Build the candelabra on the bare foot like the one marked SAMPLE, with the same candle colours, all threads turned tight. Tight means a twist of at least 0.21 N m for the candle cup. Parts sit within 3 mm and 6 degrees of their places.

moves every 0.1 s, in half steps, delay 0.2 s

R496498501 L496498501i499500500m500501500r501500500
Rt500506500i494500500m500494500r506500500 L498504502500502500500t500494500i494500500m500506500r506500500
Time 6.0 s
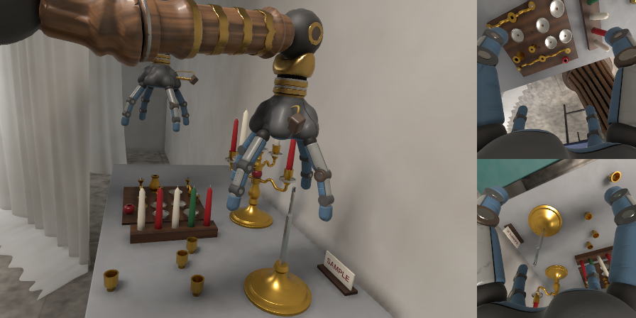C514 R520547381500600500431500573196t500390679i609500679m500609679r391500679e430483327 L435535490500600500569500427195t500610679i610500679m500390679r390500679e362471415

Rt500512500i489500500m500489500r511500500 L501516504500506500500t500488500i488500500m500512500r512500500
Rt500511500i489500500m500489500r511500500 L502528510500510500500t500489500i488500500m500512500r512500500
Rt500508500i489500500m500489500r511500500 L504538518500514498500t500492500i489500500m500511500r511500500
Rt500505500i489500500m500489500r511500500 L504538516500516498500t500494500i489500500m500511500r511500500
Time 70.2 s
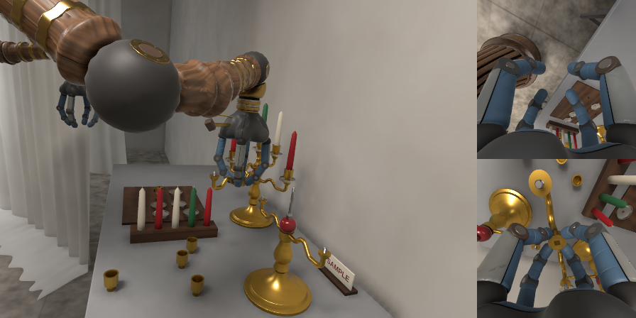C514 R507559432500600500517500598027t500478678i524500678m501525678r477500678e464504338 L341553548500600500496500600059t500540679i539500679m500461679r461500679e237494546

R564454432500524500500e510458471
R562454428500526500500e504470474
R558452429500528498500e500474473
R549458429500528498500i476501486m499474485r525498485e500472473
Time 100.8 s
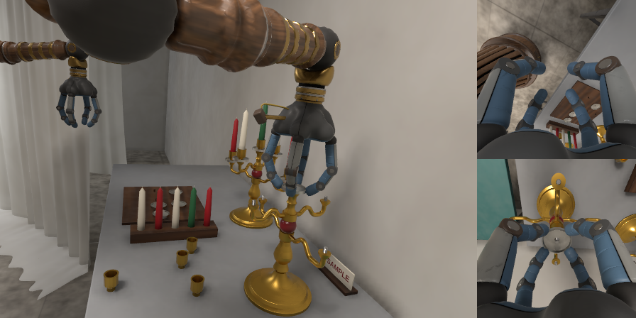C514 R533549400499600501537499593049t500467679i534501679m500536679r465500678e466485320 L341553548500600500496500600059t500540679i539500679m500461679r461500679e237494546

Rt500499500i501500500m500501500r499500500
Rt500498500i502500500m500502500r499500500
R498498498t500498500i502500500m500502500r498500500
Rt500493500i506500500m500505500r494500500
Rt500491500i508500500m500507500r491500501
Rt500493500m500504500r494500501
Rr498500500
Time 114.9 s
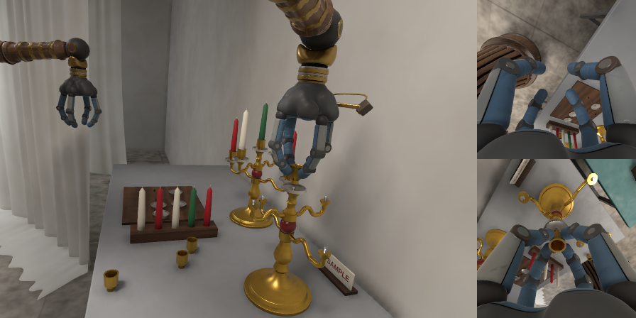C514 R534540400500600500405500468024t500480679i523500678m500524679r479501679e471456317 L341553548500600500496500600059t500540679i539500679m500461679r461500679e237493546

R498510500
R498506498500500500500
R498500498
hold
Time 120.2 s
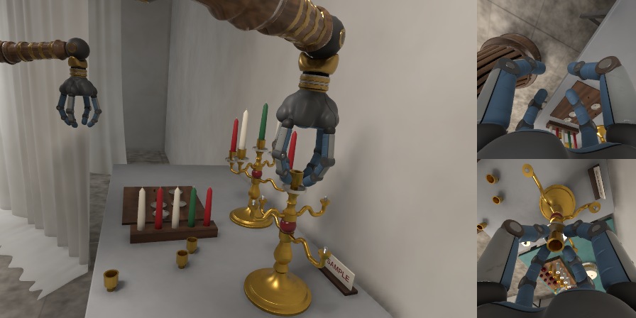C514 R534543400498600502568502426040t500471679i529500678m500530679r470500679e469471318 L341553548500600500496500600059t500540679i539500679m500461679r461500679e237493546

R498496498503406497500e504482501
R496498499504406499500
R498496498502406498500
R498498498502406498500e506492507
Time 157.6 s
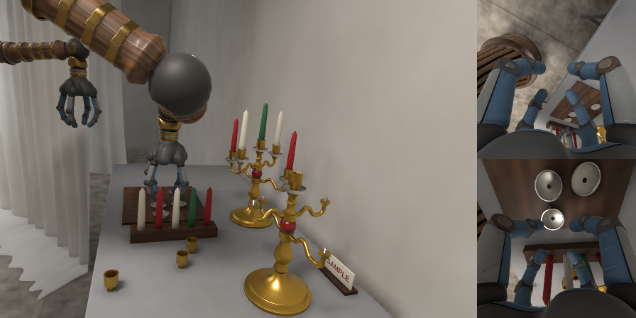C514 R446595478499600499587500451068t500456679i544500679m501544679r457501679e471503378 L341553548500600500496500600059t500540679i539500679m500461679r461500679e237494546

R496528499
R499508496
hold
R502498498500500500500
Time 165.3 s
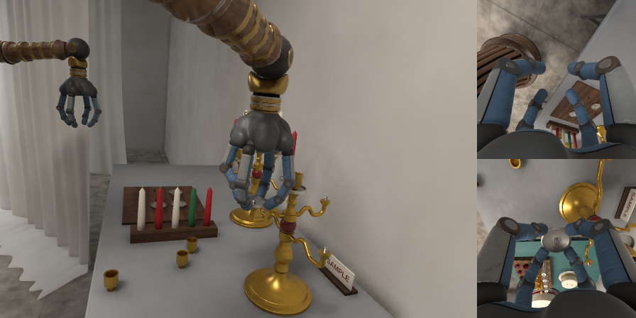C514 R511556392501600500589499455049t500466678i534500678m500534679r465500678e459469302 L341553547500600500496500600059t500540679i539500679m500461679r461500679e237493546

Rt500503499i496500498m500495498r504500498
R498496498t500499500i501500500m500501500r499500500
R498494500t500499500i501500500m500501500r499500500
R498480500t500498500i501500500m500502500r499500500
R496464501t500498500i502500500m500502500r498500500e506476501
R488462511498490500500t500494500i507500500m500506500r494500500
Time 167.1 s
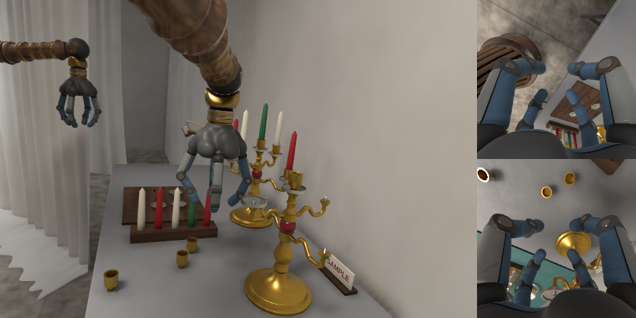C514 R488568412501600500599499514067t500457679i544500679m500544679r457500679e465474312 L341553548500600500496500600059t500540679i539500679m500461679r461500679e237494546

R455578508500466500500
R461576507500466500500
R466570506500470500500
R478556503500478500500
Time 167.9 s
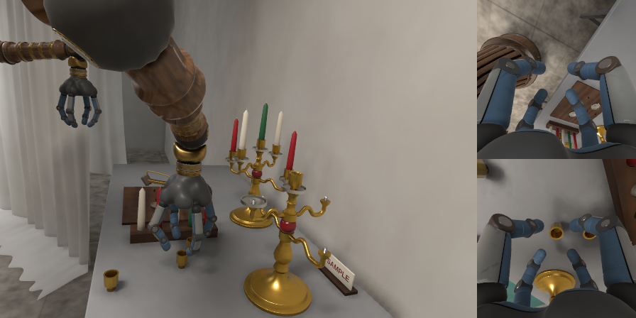C514 R473600415500600500584500554067t500457679i544500679m500544679r457500679e465487320 L341553548500600500496500600059t500540679i539500679m500461679r461500679e237494546

hold
hold
hold
hold
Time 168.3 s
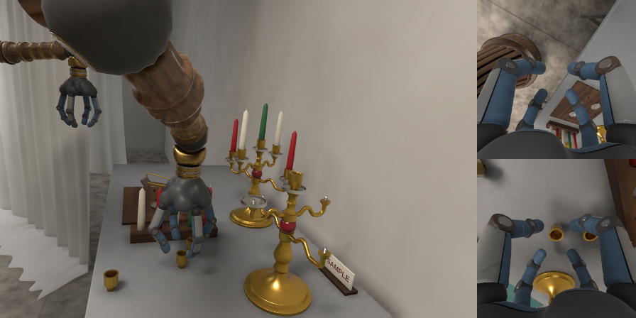C514 R473600415500600500584500555067t500457679i544500679m500544679r457500679e465488320 L341553548500600500496500600059t500540679i539500679m500461679r461500679e237494546

hold
R500500500
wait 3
R499518496t500505500i494500500m500494500r505500500e502506510
R499536496t500511500i489500500m500488500r511500500
R499538496t500501499i497500499m500497499r503500499
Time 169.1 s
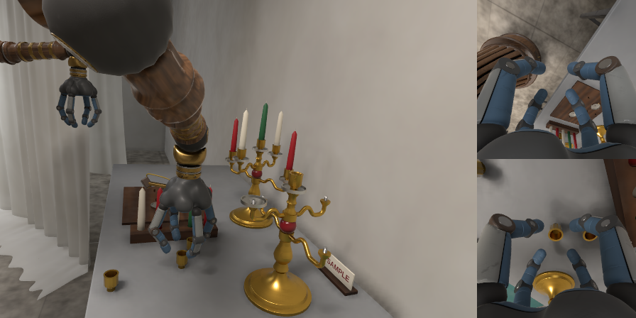C514 R473601416500600500584500555067t500457679i544500679m500544679r457500679e465488320 L341553548500600500496500600059t500540679i539500679m500461679r461500679e237494546

R497532497t500505498i491500497m500491497r509500497
R498520498t500504500i496500500m500496500r503500500
Rt500502501i497500501m500497501r502500501
R500498498t500502501i499500501m500499501r501500501
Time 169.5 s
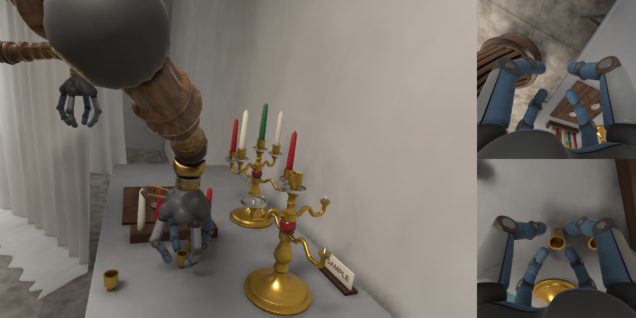C514 R473609415500600500584500555054t500463678i536500678m500536678r464500678e464492322 L341553548500600500496500600059t500540679i539500679m500461679r461500679e237494546

Rt500502500i497500499m500496499r503500499
Rt500507497i490500496m500489495r510500496
Rt500500501i499500500m500499500r500500501
Rt500502499i497500499m500498499r502500499
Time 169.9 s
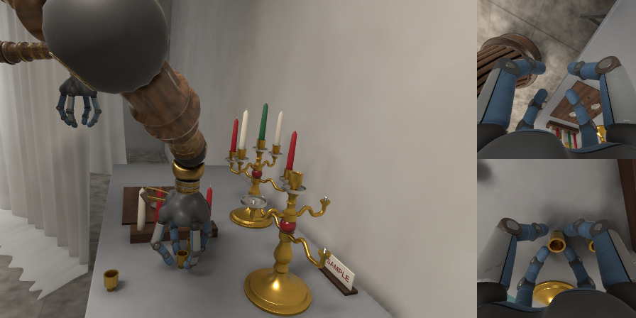C514 R473609415500600500584500555043t500468678i531500678m500530678r468500678e464492322 L341553548500600500496500600059t500540679i539500679m500461679r461500679e237494546

Rt500501502i501500503m500501503r499500503
R500498498500498500500t500503501i499500502m500499502r502500502
Rt500503501i498500501m500498501
Rt500505500i495500500m500495500r505500500
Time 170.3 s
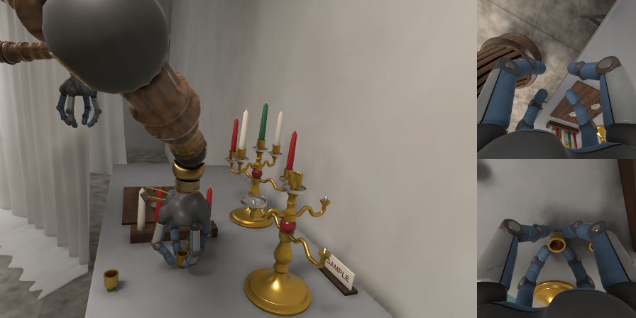C514 R473609415500600500584500555037t500471678i528500678m500527678r471500678e464492322 L341553548500600500496500600059t500540679i539500679m500461679r461500679e237494546

Rt500505500i495500500m500495500r506500500
Rt500505500i495500500m500495500r506500499
Rt500503500i499500500m500499500r506500500
Rt500502499i498500499m500498499r502500499
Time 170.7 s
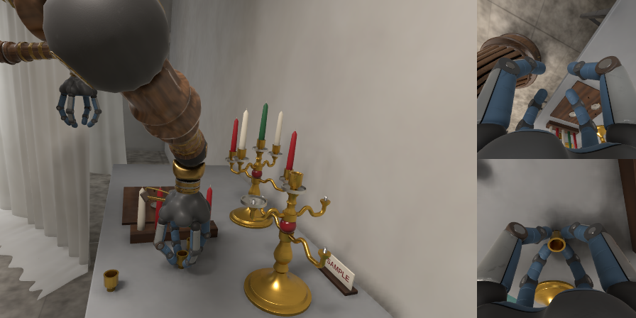C514 R473609415500600500583500555029t500476679i524500679m500524679r476500679e464492322 L341553548500600500496500600059t500540679i539500679m500461679r461500679e237494546

Rt500505497i492500496m500492496r507500496
R498500500t500509495i486500493m500487493r512500493
Rt500508496i488500494m500488494r511500494
R500488498
R500466498500498500500
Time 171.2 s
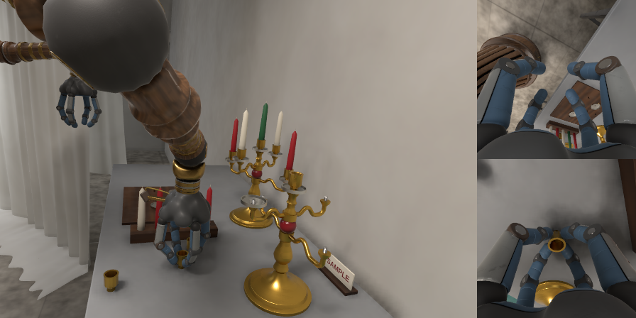C514 R473609415500600500583500555026t500477679i523500679m500523679r478500679e464492322 L341553548500600500496500600059t500540679i539500679m500461679r461500679e237494546

R503442493500488500500r510500496e517454494
R508422488500474500500
R514408482500466500500
R517404476500464500500t500509496i487500494m501487494r512500494
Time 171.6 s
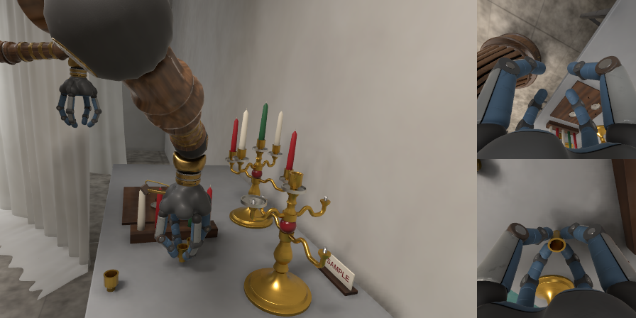C514 R473603415500600500581500559026t500477679i523500679m500522679r478500679e465487321 L341553548500600500496500600059t500540679i539500679m500461679r461500679e237494546

R522404472500462500500t500510495i485500493m501485493r514500493
R529404473498462500500r515500492e511406483
R537404473498464502500i485499492m501485492e507404486
R544404476500464502500e499414486
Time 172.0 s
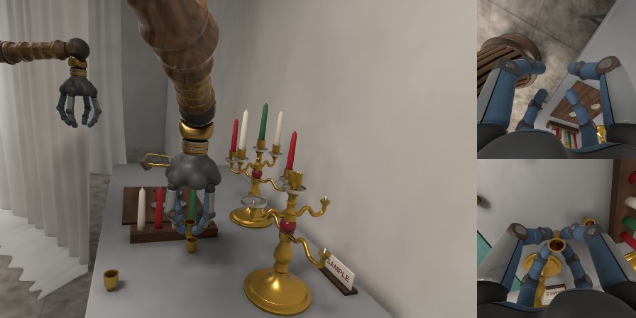C514 R478582410501600501562499578025t500477679i523500679m500522679r478500679e468468315 L341553548500600500496500600059t500540679i539500679m500461679r461500679e237494546

R550406476500464500500e496420484
R555412471500466500500e493426489
R562420467500466500500e489440486 Le503504503
R572426463500466500500e486450485
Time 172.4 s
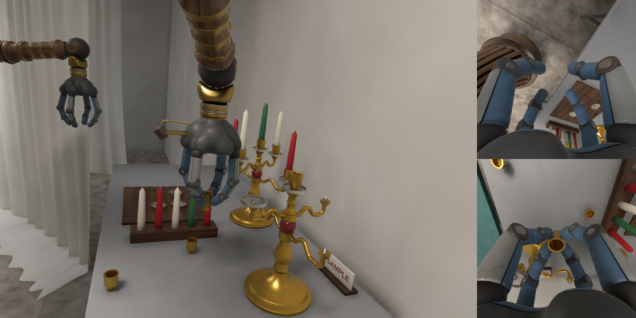C514 R487561404501600500537500593025t500477679i523500679m500522679r478500679e468448310 L341553548500600500496500600059t500540679i539500679m500461679r461500679e237493546

R571446459500466500500e490472490
R573464459500466500500e495484495
R558492466500470500500
R534512480500478498500
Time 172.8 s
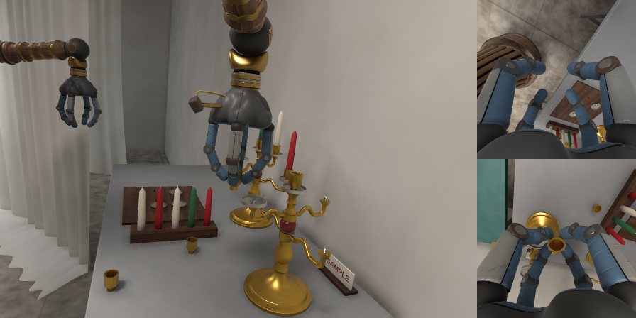C514 R502545396500600501512499599025t500477679i523500679m500522679r478500679e464437306 L341553548500600500496500600059t500540679i539500679m500461679r461500679e237493546

R514516491500468498500
R502508498500438498500e506504509
R498500498500416498500e503496505
R496496499500410498500
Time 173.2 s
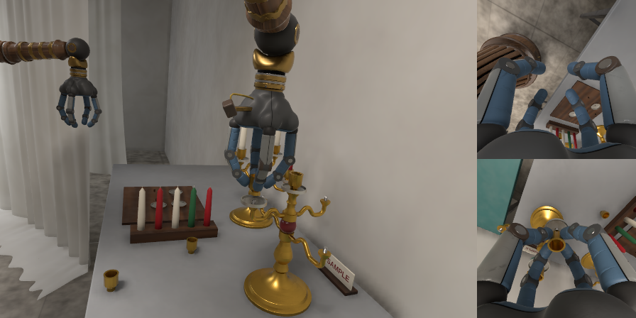C514 R512546391499600501488499599025t500477679i523500679m500522679r478500679e464438305 L341553547500600500496500600059t500540679i539500679m500461679r461500679e237493546

R496498499500410498500e503502503
R498498500500408498500
R498498500500408498500e503498505
R498498498500410500500
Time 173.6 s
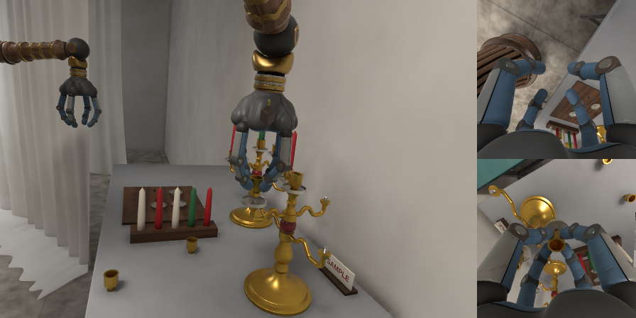C514 R512546391500600500429500570025t500477679i523500679m500522679r478500679e464438306 L341553548500600500496500600059t500540679i539500679m500461679r461500679e237493546

R498498498500410500500e503498505
R498498498500410500500
R498496498500410498500
R498498498500416498500e503502503
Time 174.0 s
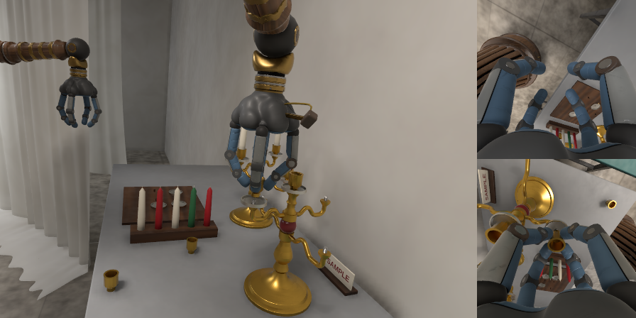C514 R512547391500600500400500507025t500477679i523500679m500522679r478500679e464438306 L341553548500600500496500600059t500540679i539500679m500461679r461500679e237494546

R498498500500448500500
R498498500500482500500
Rm502486493r514501493
hold
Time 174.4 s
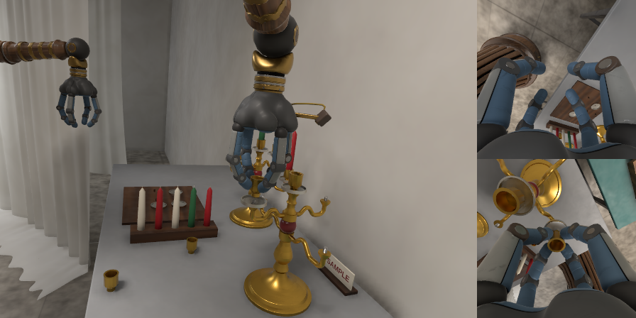C514 R512546391500600500412500452025t500477679i523500679m500522679r478500679e464438306 L341553547500600500496500600059t500540679i539500679m500461679r461500679e237493546

hold
R496504501
R494512501
R496514501
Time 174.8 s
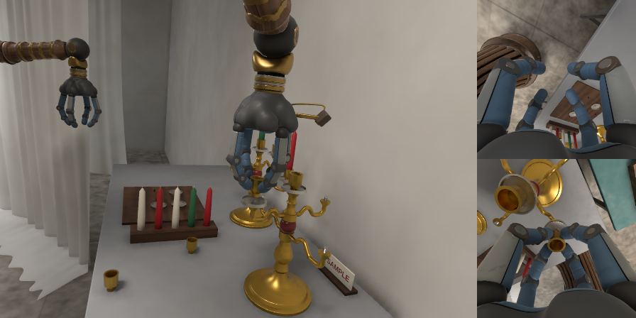C514 R512547391500600500413500451025t500477679i523500679m500522679r478500679e464438306 L341553548500600500496500600059t500540679i539500679m500461679r461500679e237493546

R498512500
hold
hold
R496500499
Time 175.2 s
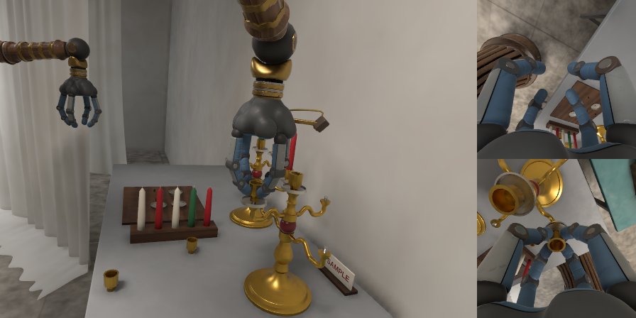C514 R511550391500600500413500451025t500477679i523500679m500522679r478500679e464440306 L341553548500600500496500600059t500540679i539500679m500461679r461500679e237493546

hold
R498500498500506500500
R498500498500538502500e503498505
R498500498500574500500i485501493m501486493r514499493
R498500498498590500500
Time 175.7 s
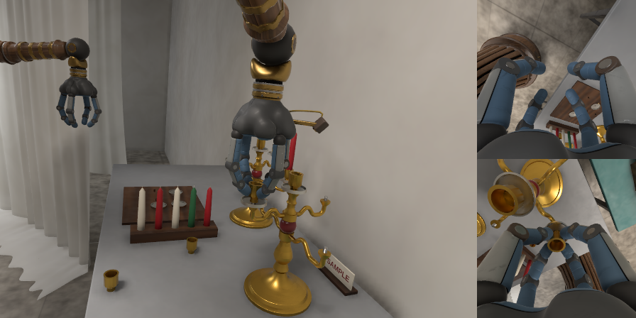C514 R511550392500600500412500452025t500477679i523500679m501522679r478500679e465440306 L341553548500600500496500600059t500540679i539500679m500461679r461500679e237493546

R498500498500594500500e503502503
R498500498500594500500
R496500499500592500500
R496500499500592500500e503502503
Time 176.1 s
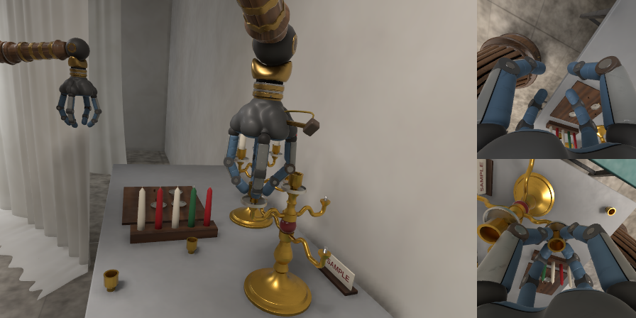C514 R511550392500600500401500514025t500477679i523499679m501522679r478501679e465440306 L341553548500600500496500600059t500540679i539500679m500461679r461500679e237494546

R496500499500592500500
R496500499500592500500
R496500499500592500500i485502493m499486493r514498493e503504503
R496500499500590500500
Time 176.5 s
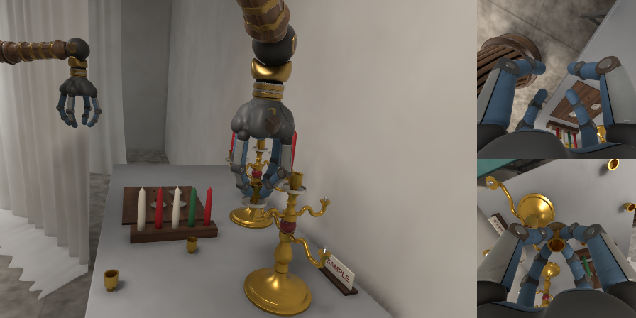C514 R512550392500600500434500575025t500477679i523500679m501522679r478500679e465441306 L341553548500600500496500600059t500540679i539500679m500461679r461500679e237494546

R496500499500590500500e503504503
R496500499500592500500
R496500499500592500500e503506503
R496500499500592500500
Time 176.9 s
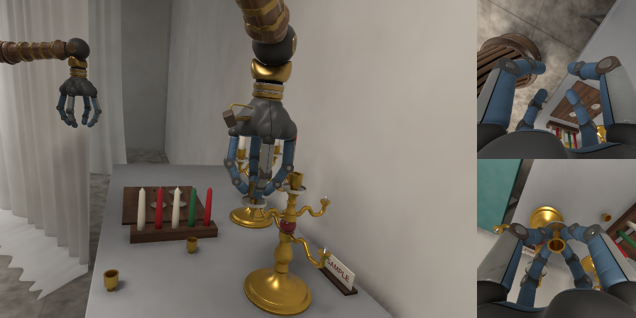C514 R512550392500600500498500600025t500477679i522501679m499522679r478500679e465442306 L341553547500600500496500600059t500540679i539500679m500461679r461500679e237494546

R496500499500592500500m502486493r515500492e503508503
R496500499500592500500
R496500499500592500500e503508503
R496500499502592500500
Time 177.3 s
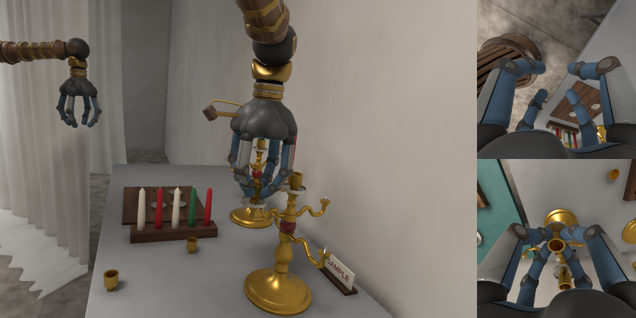C514 R512550392500600500564500576025t500478679i522501679m499522679r478500679e464443306 L341553547500600500496500600059t500540679i539500679m500461679r461500679e237493546

R496500499502592500500e500506500
R496500499500590500500
R496500501500590500500e503508505
R496500501500592500500i485500492
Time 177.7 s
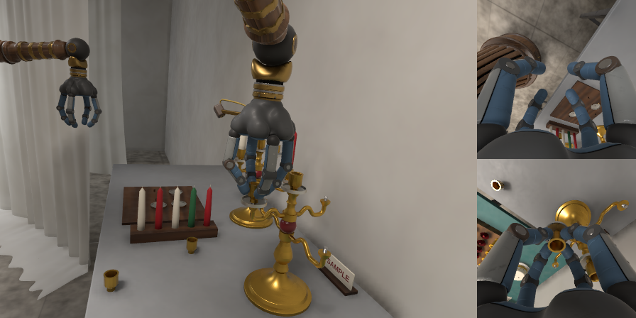C514 R511550391500600500599500516025t500478678i523501679m500522679r478500679e464444305 L341553547500600500496500600059t500540679i539500679m500461679r461500679e237493546

R496500501500592500500e503506503
R496500501500592500500
R496500499500592500500e503510503
R496500499500590500500
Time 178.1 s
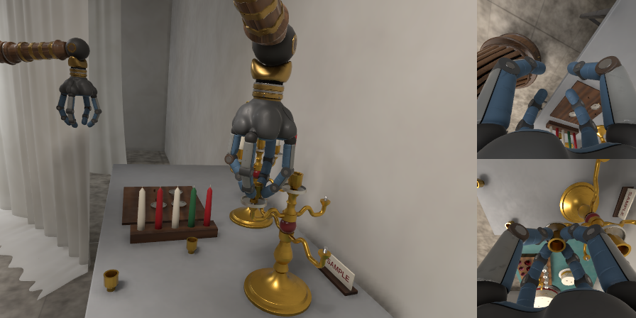C514 R511550391500600500585500448025t500478679i523501679m500522679r478500679e464445305 L341553548500600500496500600059t500540679i539500679m500461679r461500679e237494546

R496500501500590500500e503508503
R498500500500592500500
R498500498500584500500e503506503
R498500498500548500500
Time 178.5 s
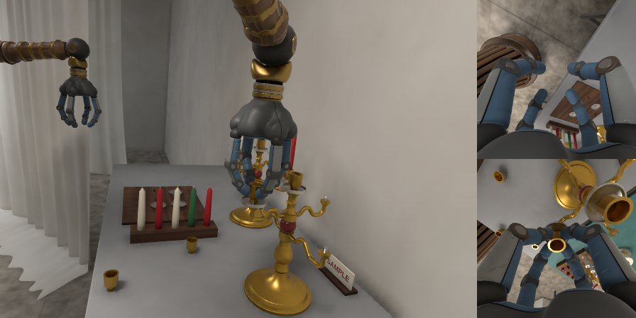C514 R511550391500600500531500405025t500478679i523500679m501522679r478500679e463447304 L341553548500600500496500600059t500540679i539500679m500461679r461500679e237493546

R498500498500514500500
hold
hold
R498500500500496500500t501507497i489500495m500490495r510499495
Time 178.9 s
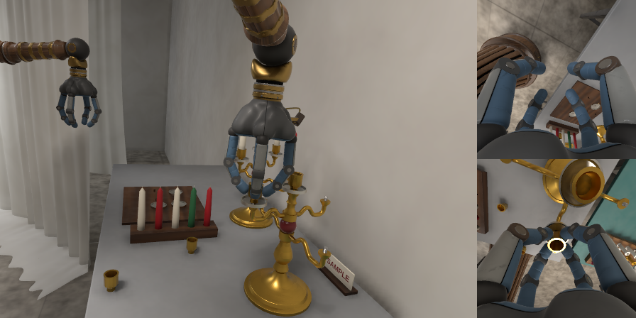C514 R511550391500600500491500400025t500478679i523500679m501522679r478500679e463448304 L341553548500600500496500600059t500540679i539500679m500461679r461500679e237494546

R498500500500490500500t500502499i497500499m500497499r503500499
R498500498500480500500t500499500i501500500m500501500r499500500
R498500498500468500500t500499500i501500500r499500500
R498500500500442500500t500498500i502500500m501502500r498500500
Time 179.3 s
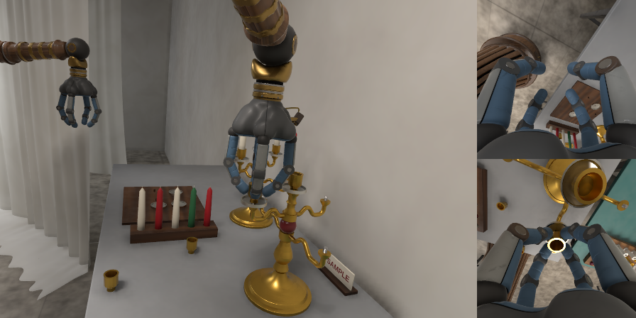C514 R511550391500600500496500400027t500477679i524500679m500523679r478500679e463448304 L341553548500600500496500600059t500540679i539500679m500461679r461500679e237494546

R498498500500418500500t500498500i502500500m500503500r497500500e503492505
R498496498500408500500t500496500i504500500m500505500r495500500
R498496498500408500500t500496500r495500500e503488503
R498498500500410500500
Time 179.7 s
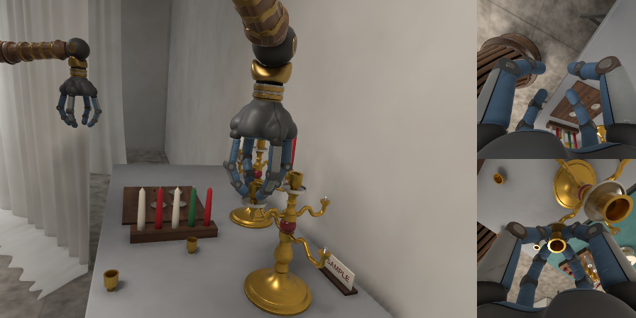C514 R511550391500600500544500410032t500474679i526500679m500525679r475500679e464447305 L341553548500600500496500600059t500540679i539500679m500461679r461500679e237494546

R498498500500408500500e506494509
R498498498500408500500
R498498498500408500500e503494505
R498498498500408500500
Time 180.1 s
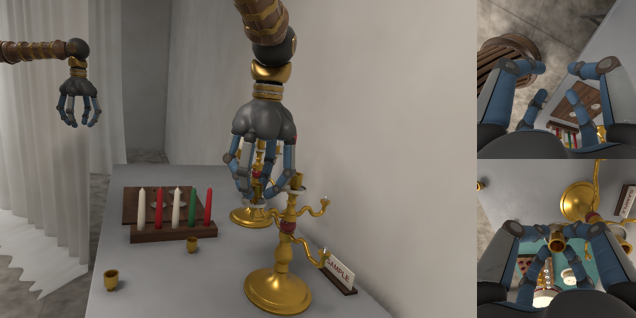C514 R511550391500600500592500461039t500471679i529500679m500529679r471500679e464445305 L341553548500600500496500600059t500540679i539500679m500461679r461500679e237493546

R498496500500410500500e503494503
R498496500500410500500
R498500500500408500500e506496509
R498500498500408502500
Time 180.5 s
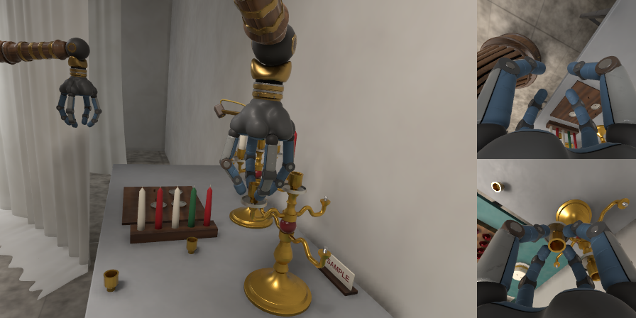C514 R511550391500600500595500530039t500471679i529500679m500529679r471500679e464444305 L341553548500600500496500600059t500540679i539500679m500461679r461500679e237493546

R498498498500408500500e503492505
R498498498500408500500
R498496498500408500500
R498496498500410500500e503496505
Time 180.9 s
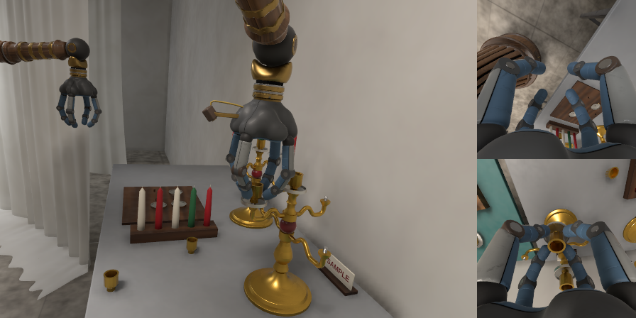C514 R511550391500600500552500585039t500471679i529500679m500529679r471500679e464443306 L341553547500600500496500600059t500540679i539500679m500461679r461500679e237493546

R498500498500410500500
R498498500500408500500e506498509
R498498500500408500500
R498498498500408498500e503494505
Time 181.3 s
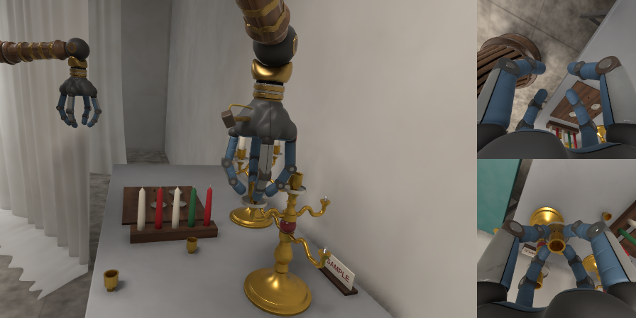C514 R511550391499600500484500599039t500471679i529500679m500529679r471500679e464442306 L341553548500600500496500600059t500540679i539500679m500461679r461500679e237494546

R498498498500408500500
R498496500500410500500e503494505
R498498500502410500500
R498498498500408500500e503500503
